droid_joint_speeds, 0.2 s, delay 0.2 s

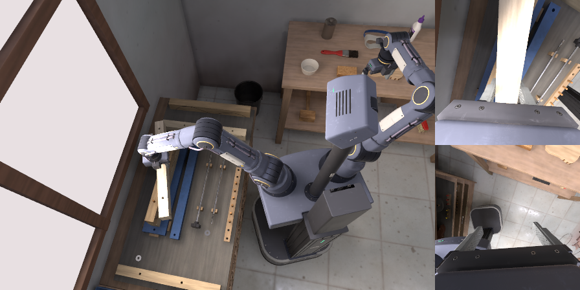R joints 9 -1 -4 98 -20 79 -10, 355 -370 400, 0 0 -100, 0 -100 0, 110. L joints 52 23 -20 80 0 60 -73, 239 656 243, 0 -1 -100, -7 -100 1, 44. Torso joints 594. Base. Camera -368 391 1517, 46 -1 -89, -20 -98 -9

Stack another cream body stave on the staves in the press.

[0.00, 0.00, 0.00, 0.00, 0.00, 0.00, 0.00, 0.00, 0.14, 0.21, 0.14, -0.25, -0.02, 0.06, -0.62, 0.69, 0.000, 0.000, 0.000, 0.00]
